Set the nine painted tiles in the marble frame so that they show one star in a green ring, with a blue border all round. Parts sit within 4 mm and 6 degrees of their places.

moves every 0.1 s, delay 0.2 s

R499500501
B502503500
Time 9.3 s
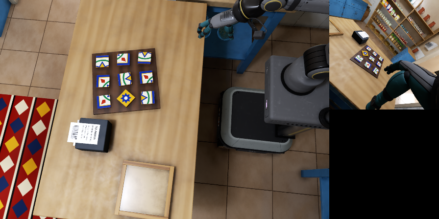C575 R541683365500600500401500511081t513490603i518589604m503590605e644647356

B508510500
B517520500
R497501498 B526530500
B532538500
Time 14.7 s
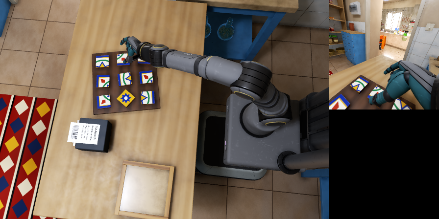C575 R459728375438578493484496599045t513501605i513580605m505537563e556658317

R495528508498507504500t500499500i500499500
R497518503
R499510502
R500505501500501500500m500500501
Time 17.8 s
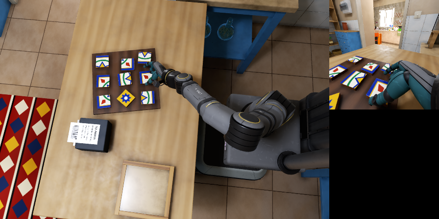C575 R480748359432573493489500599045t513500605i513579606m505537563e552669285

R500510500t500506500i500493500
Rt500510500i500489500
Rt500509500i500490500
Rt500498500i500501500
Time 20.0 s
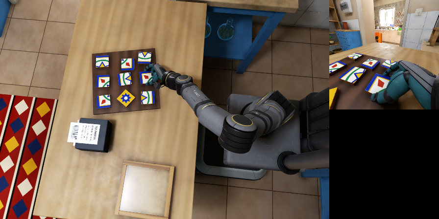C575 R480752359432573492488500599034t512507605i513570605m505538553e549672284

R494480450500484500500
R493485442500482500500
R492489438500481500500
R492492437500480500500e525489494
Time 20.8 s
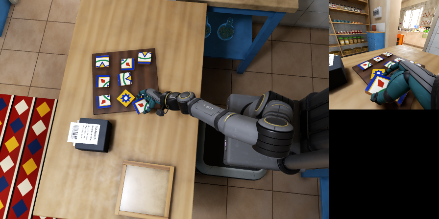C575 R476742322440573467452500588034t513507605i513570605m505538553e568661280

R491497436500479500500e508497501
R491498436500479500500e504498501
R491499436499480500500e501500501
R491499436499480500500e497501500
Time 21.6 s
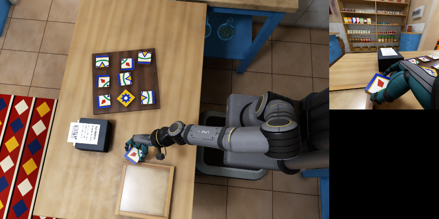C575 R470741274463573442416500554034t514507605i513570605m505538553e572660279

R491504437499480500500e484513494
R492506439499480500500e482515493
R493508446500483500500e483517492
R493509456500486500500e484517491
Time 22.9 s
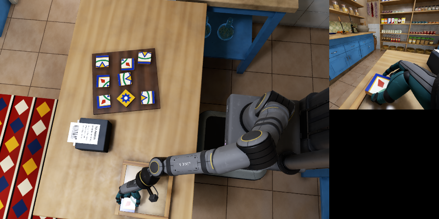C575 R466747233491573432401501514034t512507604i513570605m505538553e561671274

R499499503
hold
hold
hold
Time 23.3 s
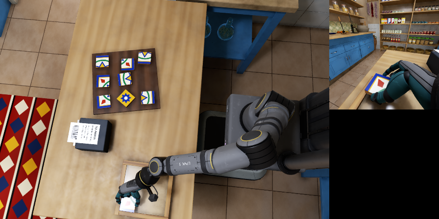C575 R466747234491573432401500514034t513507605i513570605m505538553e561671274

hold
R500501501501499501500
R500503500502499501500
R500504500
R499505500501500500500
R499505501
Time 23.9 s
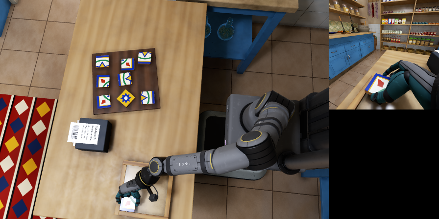C575 R466747234491574433401499513034t513507605i513570605m505538553e560671273

R499506501
R499505500
R498502499
R497500498
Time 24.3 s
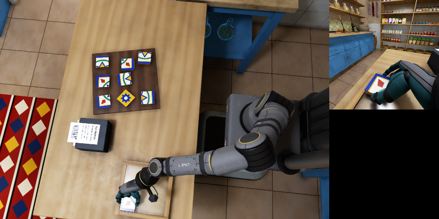C575 R465750234491574433401499513034t513507605i513570605m505538553e560672272

hold
hold
hold
R499499501501500500500t500505500i500495500
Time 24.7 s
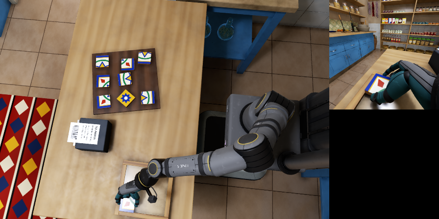C575 R465750233491574433401499513034t513507605i513570605m505538553e559673272

R499499501502500500500t501500500i501500500
R500499501502500500500t500499500i500501500
Rt500499500i500502500
Rt500498500i500502500
Rt500497500i500503500
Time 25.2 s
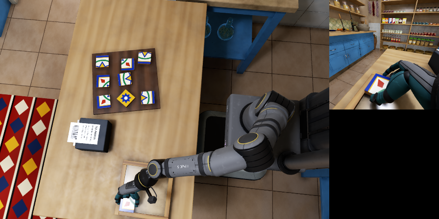C575 R464750233491575435401499513037t513505605i513571605m505538553e559673272

Rt500497500i500506500m500499504
Rm500500505
R499498501m500500505
R500492501t500499500m500500505
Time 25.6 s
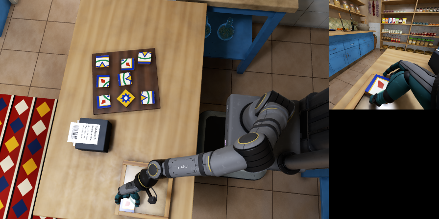C575 R464750233491576435401499513041t513503605i513574606m505537554e559673272

R500486504500501500500t500498500i500501500m500499504
R503482519500506500500m500499503
R505482536500512500500m500500502e516481508
R509485551499517500500e522480506
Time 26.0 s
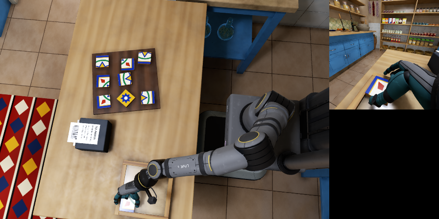C575 R464748233491575435401499513044t513501605i513578605m505537560e560671273

R512489558499519500500e524483504
R514493561499520500500
R516495563500520500500
R516496563500521501500
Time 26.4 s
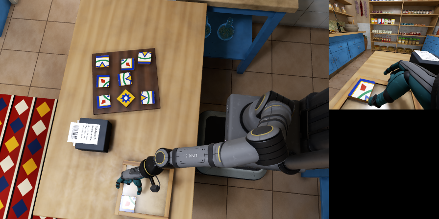C575 R467742249479575437405499531045t513500605i513578605m505537562e566665276

R516498563500521501500e519494497
R514498563499521501500e515498495
R511499563499521500500e510500495
R507500563499522500500
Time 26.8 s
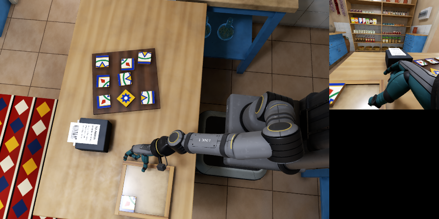C575 R472741271463574444416499554045t513500605i513578605m505537562e574661277

R502500562500523500500
R495501561500523501500
R487502559500522501500
R477503555499522501500
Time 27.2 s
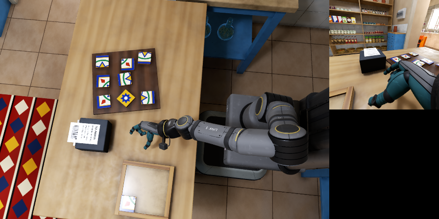C575 R475740294449573455433499574045t513500605i513578605m505537562e576661276

R468504552499522500500
R459505546499521500500
R453505540500519500500
R448506533500517501500
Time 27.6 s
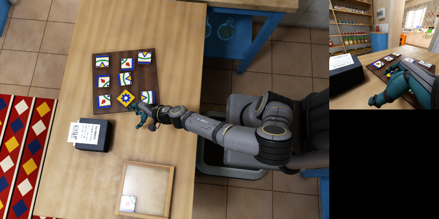C575 R467741314438572470456500590045t513500605i513578605m505537562e566665276

R447507527500515501500
R452508521500513501500
R459509515500510500500
R471508509500506500500e478520514
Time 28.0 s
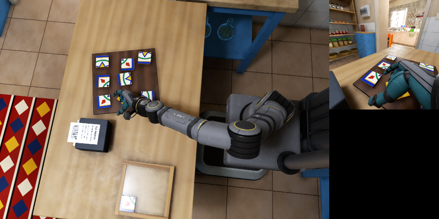C575 R449744328433572484477500597045t513500605i513578605m505537562e551673281

R481508505500504500500
hold
R496502501
hold
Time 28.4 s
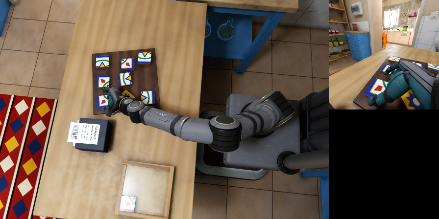C575 R438747332432572491487500599045t513500605i513578605m505537562e542681286

hold
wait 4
R501500500
hold
hold
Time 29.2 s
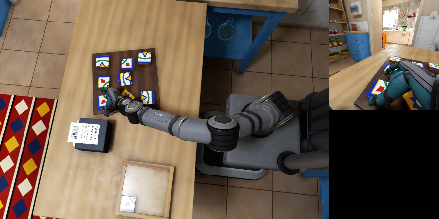C575 R436748332431572491487500599045t513500605i513578605m505537562e541682286

hold
R500505501
R500510501
R500513501
R500513500t500502500i500498500
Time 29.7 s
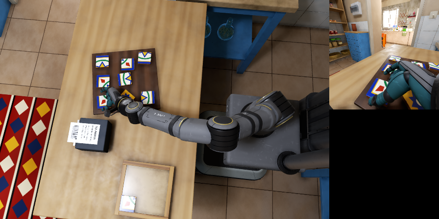C575 R437748332431572491487500599045t513500605i513578605m505537562e541683286

R500509500t500508500i500492500
R500505500t500511500i500489500
Rt500511500i500490500
R500500501t500502500i500498500
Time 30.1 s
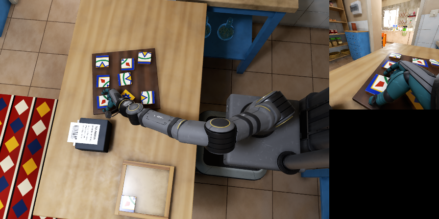C575 R437753332431572491487500599041t513502605i513575606m505537562e540686285

Rt500505500i501494500m500500498
Rt500509500i501490500m500500497
hold
Rt500512499i500489499m500500497
hold
R500499501m500500497
R501493501
R504485500499499501500
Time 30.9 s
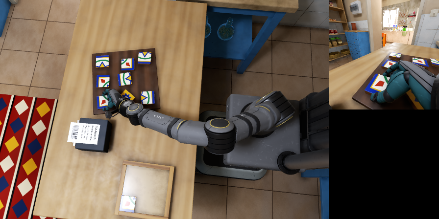C575 R437753332431572491487500599034t513507605i513570606m505537558e539686285

R518479495499495501500m500500498
R534478490500491500500
R549481483500487500500
R555485478500485500500t501511499m500500498
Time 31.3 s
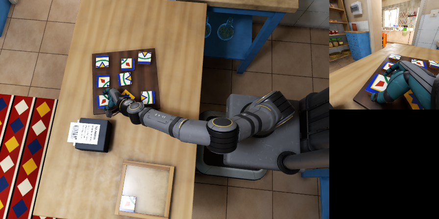C575 R438749332431572489485500599034t513507605i512570606m505537556e542682285

R556489472500482500500
R554491466500481499500
R549493460500480499500e546478489
R545495455500479499500e544482491
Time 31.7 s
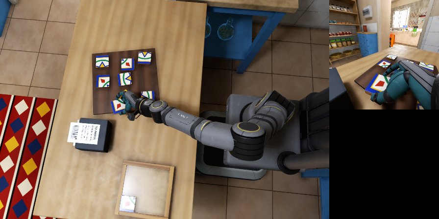C575 R457743324434571478468500595034t513507604i512570606m505537554e557670279

R539496450500479500500e541485494
R533497446500478500500e538485500
R527497443500478500500e533488502
R522498441500478500500e528491503
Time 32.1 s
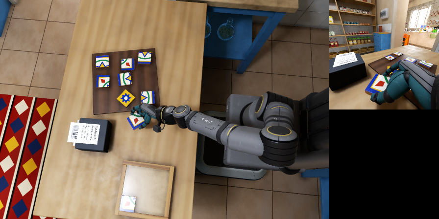C575 R474741307442572462445500584034t513507604i512570605m505537553e573663275

R518499439500479500500e522493503
R515500437500479500500e516495503
R512500437500479499500e510497502
R509501436499479499500e505499500
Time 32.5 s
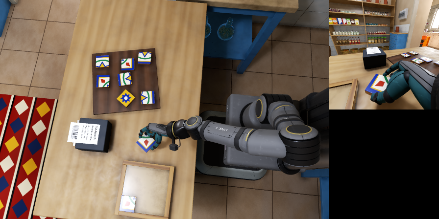C575 R482740289452572450427499569034t513507604i512570605m505537553e584659275

R507501437499479500500
R507503437499479500500
R507504437500480500500
R507506439500481500500e493508491
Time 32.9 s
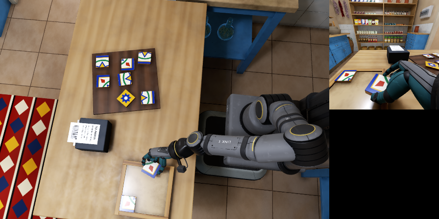C575 R487741262469572438411500545034t513507604i512570605m505537553e586659275

R507507447500483500500e494510488
R506509457500485500500e494511487
R505509470499490500500
R503509482499494500500
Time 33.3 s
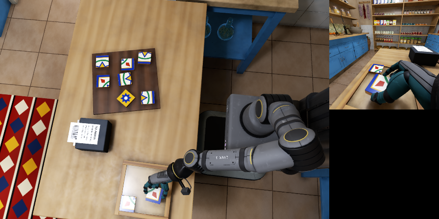C575 R490743239484572433403499523034t513507604i512570605m505537553e584661272

R501506492499497500500
hold
hold
hold
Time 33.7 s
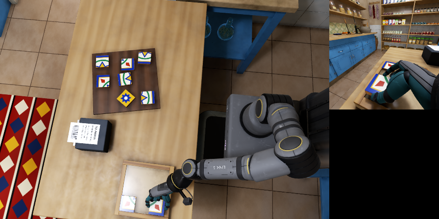C575 R492746231491572431401500513034t513507604i512570605m505537553e583665269

hold
hold
hold
R499499502
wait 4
R501501500
R501503500500500501500
R501505500
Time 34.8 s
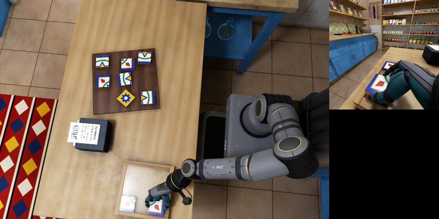C575 R492746231491572431401500513034t513507604i512570605m505537553e582665269

R500506501
R500506501
R500506501
R500506500
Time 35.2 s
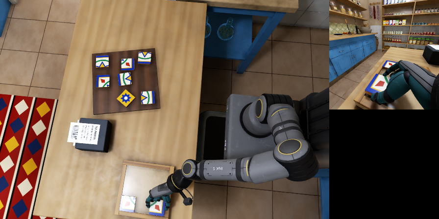C575 R492748230490572431401499512034t513507604i512570605m505537553e583666267

R501504499
R502502498
R502500498t500511500m500501499
hold
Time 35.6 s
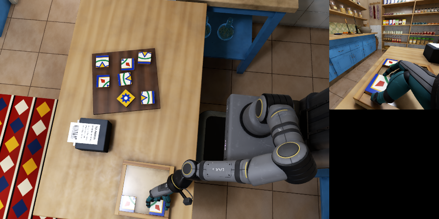C575 R492750230490572431401499513034t513507604i512570605m505537553e582668265

hold
hold
R501500500501500500500t500507500i501492500
R501500500502500500500t500502500i500498500
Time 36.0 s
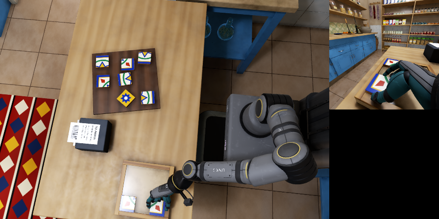C575 R493750230490572431401499513034t513508605i512571605m505538552e583668265

Rt500499500i500501500
Rt500498500i500501500
Rt500497500i500501500
Rt499496500i500501500
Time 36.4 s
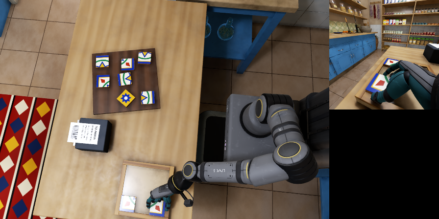C575 R493750229490573432401499513035t513508605i512573605m505538552e583668266

R499499501t499493500i500504500m500499502
Rt499493500i501504500m500499505
Rt499493499
R500498502i500501500m500500505
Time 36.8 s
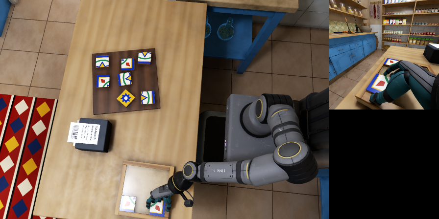C575 R493750229490573432401499512041t513504605i512576605m505537553e583668266

R500492502t500499500m500500505
R499485506500501499500m500500505e503489510
R496482521500506499500
R492483540500511500500t500501500
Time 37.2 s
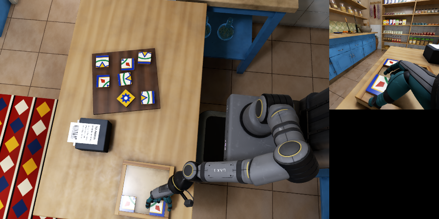C575 R493749230490573432401498513046t513499604i512578605m505537560e583667266

R489487555500516500500
R487490562500518500500e504490512
R486493564500519500500e502494508
R485494565500519500500e499497505
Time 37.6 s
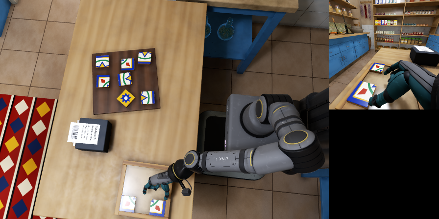C575 R490743244481573434404499527045t513500605i512578605m505537562e584661272

R484496565500520500500
R483497565500520500500
R482498564500520500500
R480498564499520500500
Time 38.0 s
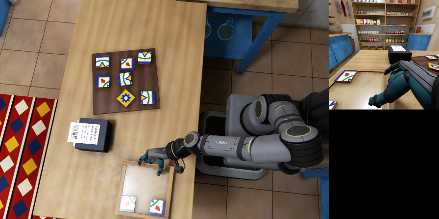C575 R484741267466573441413499549045t513500605i512578605m505537562e584660275

R479499563500520500500e479505500
R477499562500520501500e476508499
R475499561500520501500e473510500
R474500561500520500500e470510504
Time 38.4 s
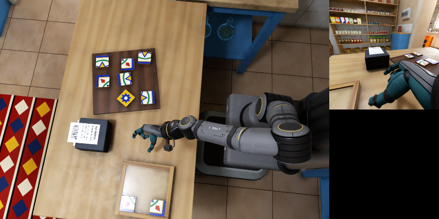C575 R477741290453573450427499569045t513500605i512578605m505537562e578660276

R472501561500520500500
R470502559500520500500
R468502557500520500500
R466502556500520500500
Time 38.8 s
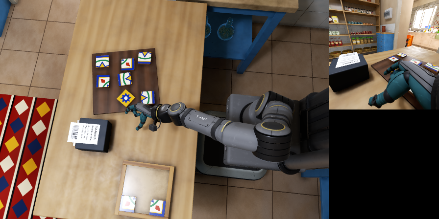C575 R467741312442572463446499584045t513500605i512578605m505537562e567663278

R463503555500520501500
R461504553500520501500
R459506551500519500500
R459507548499518500500
